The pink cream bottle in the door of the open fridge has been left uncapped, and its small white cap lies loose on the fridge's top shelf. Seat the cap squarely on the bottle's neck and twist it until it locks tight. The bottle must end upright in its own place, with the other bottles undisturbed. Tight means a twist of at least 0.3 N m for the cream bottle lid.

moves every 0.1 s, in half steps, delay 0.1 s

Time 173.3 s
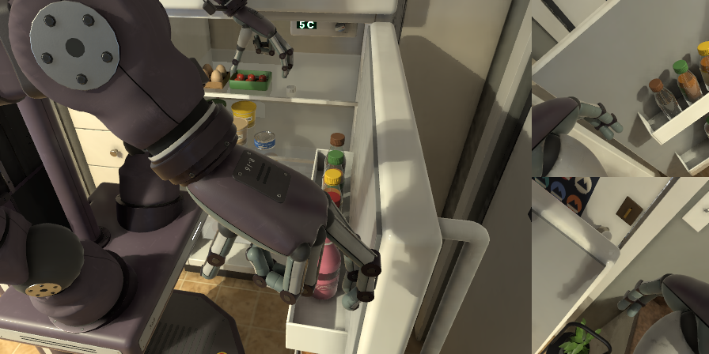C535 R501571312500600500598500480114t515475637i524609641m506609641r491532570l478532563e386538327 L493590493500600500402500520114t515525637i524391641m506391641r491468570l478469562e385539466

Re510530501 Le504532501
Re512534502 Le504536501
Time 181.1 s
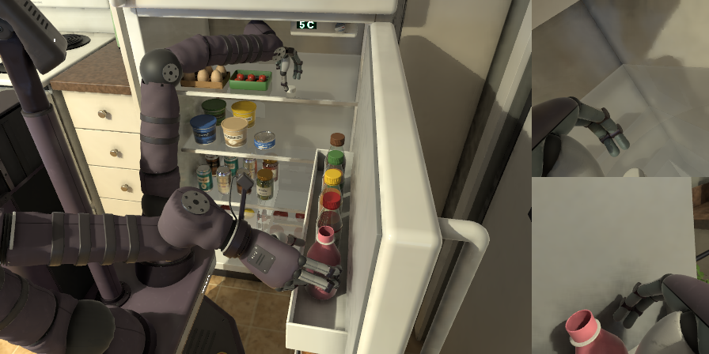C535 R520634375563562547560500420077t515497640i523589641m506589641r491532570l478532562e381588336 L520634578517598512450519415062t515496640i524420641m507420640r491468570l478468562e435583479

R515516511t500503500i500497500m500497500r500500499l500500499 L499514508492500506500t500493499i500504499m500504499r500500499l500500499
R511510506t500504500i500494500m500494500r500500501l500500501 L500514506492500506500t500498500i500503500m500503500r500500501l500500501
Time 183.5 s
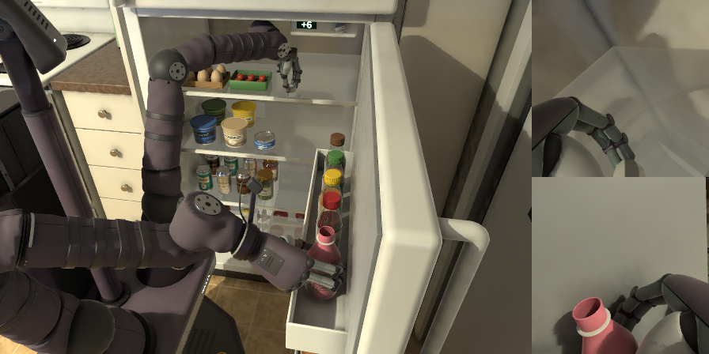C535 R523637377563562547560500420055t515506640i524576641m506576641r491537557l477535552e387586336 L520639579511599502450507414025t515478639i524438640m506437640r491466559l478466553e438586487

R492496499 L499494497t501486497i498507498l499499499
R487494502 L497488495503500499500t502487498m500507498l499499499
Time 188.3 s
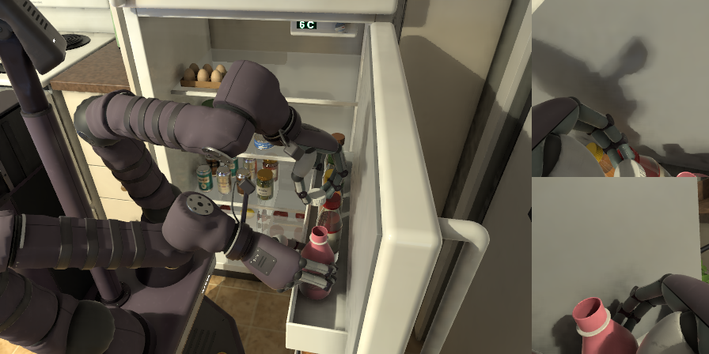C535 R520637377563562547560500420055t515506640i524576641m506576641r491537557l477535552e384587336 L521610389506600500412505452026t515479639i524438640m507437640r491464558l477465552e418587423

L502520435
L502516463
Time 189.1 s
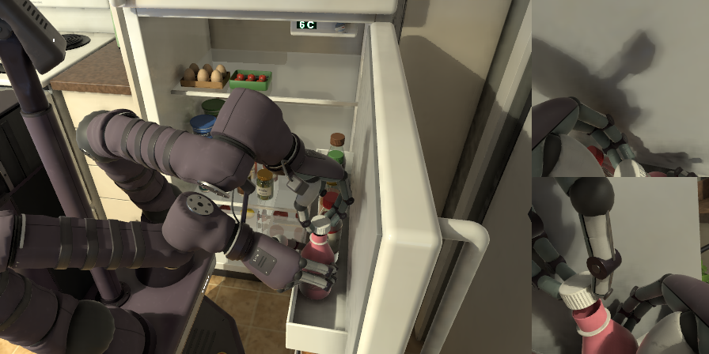C535 R520637377563562547560500420055t516506640i524576641m506576641r491537557l477535552e384586336 L521614377506600500412505452026t515479639i524438640m506438640r491464558l477465552e421591414

hold
Lt502485497i498508497
L498500506
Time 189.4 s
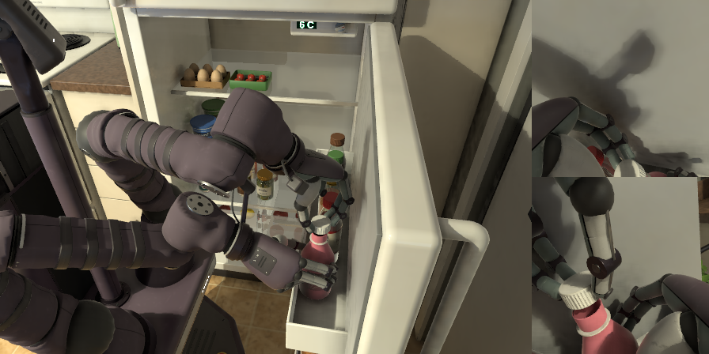C535 R520637377563562547560500420055t516506640i524576641m506576641r491537557l477535552e384586336 L521613377506600500412505452026t515479639i524438640m506438640r491464558l477465552e421591414

hold
hold
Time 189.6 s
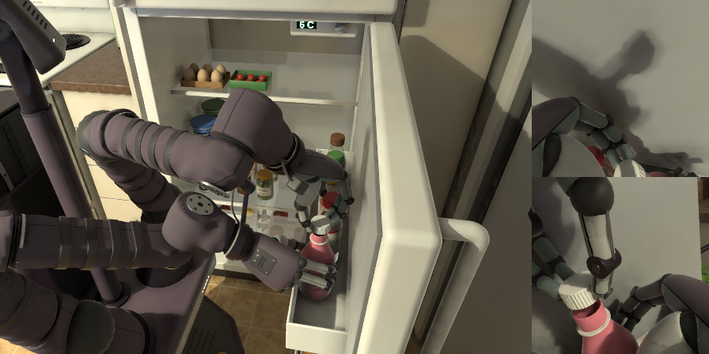C535 R520637377563562547560500420055t516506640i524576641m506576641r491537557l477535552e384586336 L521614377506600500412505452026t516479639i523438640m506438640r491464558l477465552e421591415

Lt501484496m500507498
Li499509497
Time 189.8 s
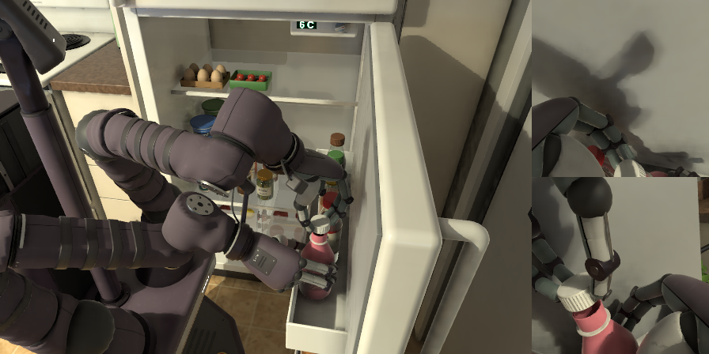C535 R520637377563562547560500420055t515506640i524576641m506576641r491537557l477535552e384586336 L521614377506600500412505452026t516479639i523438640m506438640r491464558l477465552e421590415

Lt501483496
hold
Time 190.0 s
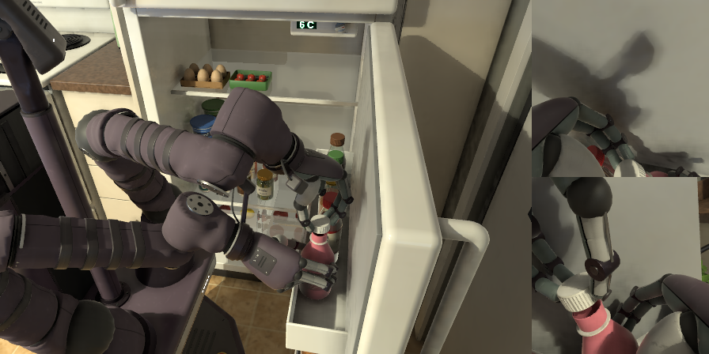C535 R520637377563562547560500420055t515506640i524576641m506576641r491537557l477535552e384586336 L521614378506600500412505452026t516479639i523438640m506438640r491464558l477465552e421590415

L499500502502500501500t501484497
L501502503
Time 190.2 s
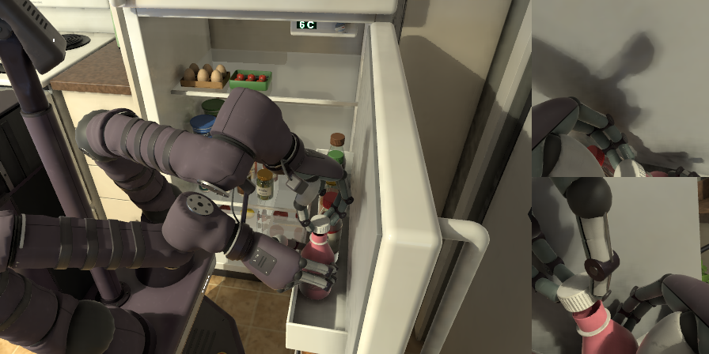C535 R520637377563562547560500420055t515506640i524576641m506576641r491537557l477535552e384586336 L521614378506600500412505452026t515479639i524438640m506438641r491464558l477465552e421590415

L501506503504500501500
L501508503503500503500t501486497i499508498m500506498
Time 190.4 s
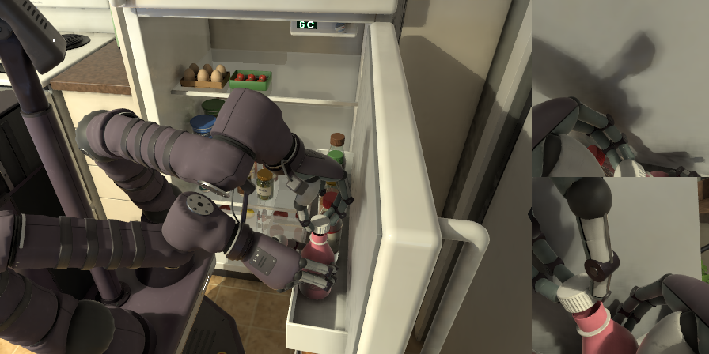C535 R520637377563562547560500420055t516506640i524576641m506576641r491537557l477535552e384586336 L521614378505600500412505452026t515479639i524438640m506438641r491464558l477465552e421591415

Rt500529495i499484497 L499508502503500503500i499507498
L499506502t501487497m500505498
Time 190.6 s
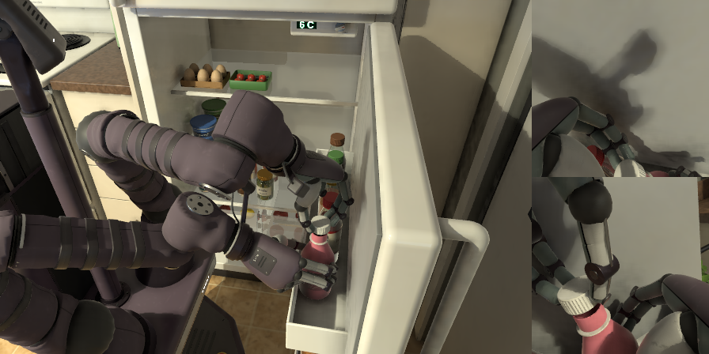C535 R520637377563562547560500420055t515506640i524576641m506576641r491537557l477535552e384586336 L521615378505600501412505452026t515479639i524438640m506438641r491464558l477465552e421591414

L499504502502500501500t501488497
Lt501488498
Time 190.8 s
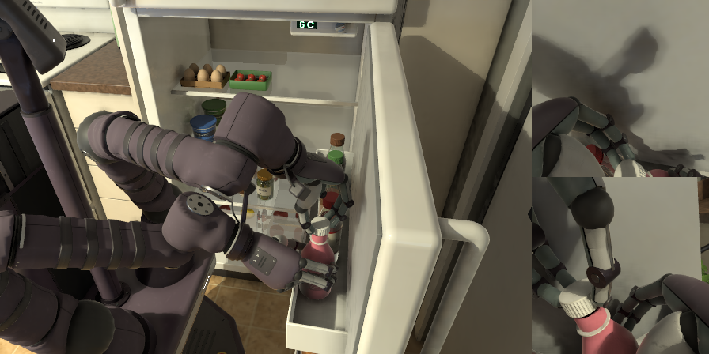C535 R520637377563562547560500420055t515506640i524576641m506576641r491537557l477535552e384586336 L521615378504600502412504452026t515479639i524438640m506438641r491464558l477465552e421591414

R499500502
Lt501487497
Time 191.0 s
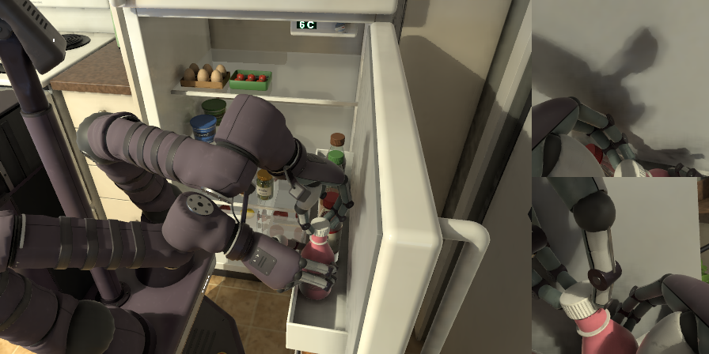C535 R520637377563562547560500420055t515506640i524576641m506576641r491537557l477535552e384586336 L521616378504600503412505452026t515479639i524438640m506438641r491464558l477465552e421591414

hold
hold
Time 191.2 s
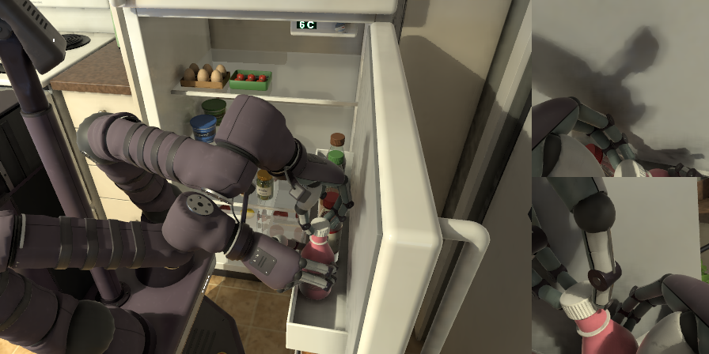C535 R520637377563562547560500420055t515506640i524576641m506576641r491537557l477535552e384586336 L521616378504600503412505452026t515479640i524438640m506438640r491464558l477465552e421591413

hold
L499500504
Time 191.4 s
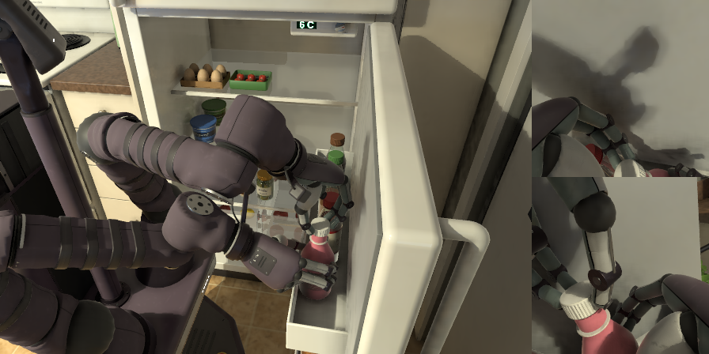C535 R520637377563562547560500420055t515506640i524576641m506576641r491537557l477535552e384586336 L521616378504600503412505452026t515479639i524438640m506438640r491464558l477465552e421591413

L499504504
L499510504
L499514502
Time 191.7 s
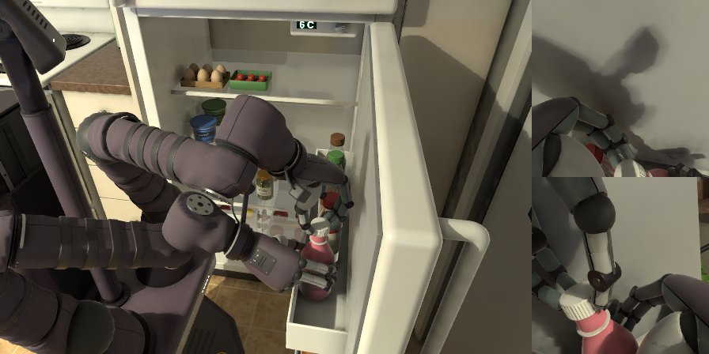C535 R520637377563562547560500420055t515506640i524576641m506576641r491537557l477535552e384586336 L521616378504600503412505452026t515479639i524438640m506438640r491464558l477465552e421591414

L499514502
L499512502
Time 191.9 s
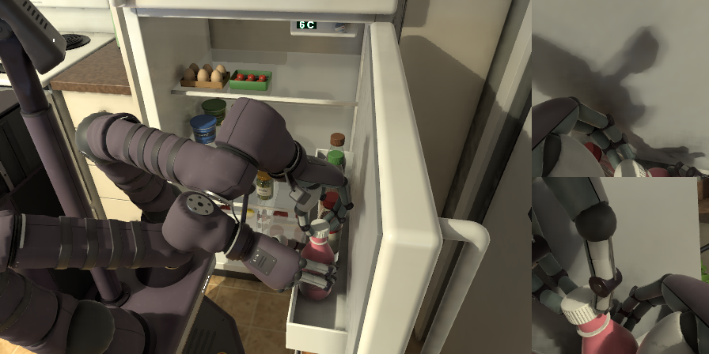C535 R520637377563562547560500420055t515506640i524576641m506576641r491537557l477535552e384586336 L521617378504600503412505452026t515479639i524438640m506438640r491464558l477465552e421591414

L499508502t500486497i498508497m501506498
hold
